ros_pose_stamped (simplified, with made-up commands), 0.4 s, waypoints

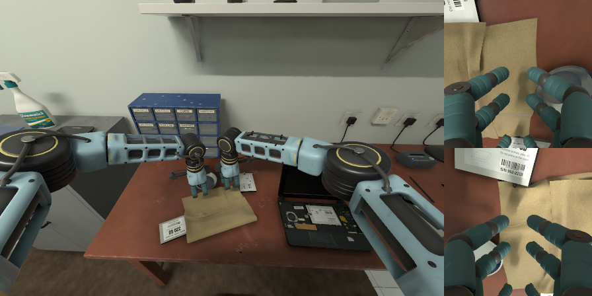R 536 -20 66, 0 0 -100, -96 -29 0, 19, tips 19 -17 131, 19 18 131, -19 18 131, -19 -17 131. L 499 98 67, 0 0 -100, 96 30 0, 19, tips 19 18 131, 19 -18 131, -19 -18 131, -19 18 131. Base. Camera 140 2 579, 77 1 -63, 2 -100 0
right_pose: {position: {x: 0.5357, y: -0.0197, z: 0.0664}, orientation: {x: 0.805, y: -0.594, z: 0.002, w: 0.001}}
right_gripper: {position: 0.0192}
right_thumb: {thumb_x: 0.0186, thumb_y: -0.0175, thumb_z: 0.1310}
right_index: {index_x: 0.0186, index_y: 0.0179, index_z: 0.1308}
right_middle: {middle_x: -0.0186, middle_y: 0.0178, middle_z: 0.1308}
right_ring: {ring_x: -0.0186, ring_y: -0.0173, ring_z: 0.1308}
left_pose: {position: {x: 0.4993, y: 0.0975, z: 0.0666}, orientation: {x: 0.593, y: 0.805, z: 0.000, w: 0.001}}
left_gripper: {position: 0.0194}
left_thumb: {thumb_x: 0.0186, thumb_y: 0.0177, thumb_z: 0.1311}
left_index: {index_x: 0.0186, index_y: -0.0179, index_z: 0.1310}
left_middle: {middle_x: -0.0186, middle_y: -0.0180, middle_z: 0.1309}
left_ring: {ring_x: -0.0186, ring_y: 0.0180, ring_z: 0.1311}
base: {forward: 0.0000, left: 0.0000, turn_left: 0.000}

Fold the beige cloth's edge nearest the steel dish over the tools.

right_pose: {position: {x: 0.5465, y: -0.0271, z: 0.0134}, orientation: {x: 0.805, y: -0.594, z: 0.002, w: 0.000}}
right_gripper: {position: 0.0193}
right_thumb: {thumb_x: 0.0185, thumb_y: -0.0171, thumb_z: 0.1309}
right_index: {index_x: 0.0186, index_y: 0.0180, index_z: 0.1308}
right_middle: {middle_x: -0.0186, middle_y: 0.0178, middle_z: 0.1313}
right_ring: {ring_x: -0.0186, ring_y: -0.0179, ring_z: 0.1306}
left_pose: {position: {x: 0.4947, y: 0.1238, z: 0.0214}, orientation: {x: 0.593, y: 0.805, z: 0.000, w: 0.001}}
left_thumb: {thumb_x: 0.0187, thumb_y: 0.0178, thumb_z: 0.1310}
left_index: {index_x: 0.0186, index_y: -0.0180, index_z: 0.1309}
left_middle: {middle_x: -0.0186, middle_y: -0.0182, middle_z: 0.1308}
left_ring: {ring_x: -0.0186, ring_y: 0.0181, ring_z: 0.1310}
base: {forward: -0.0002, left: 0.0001, turn_left: 0.000}
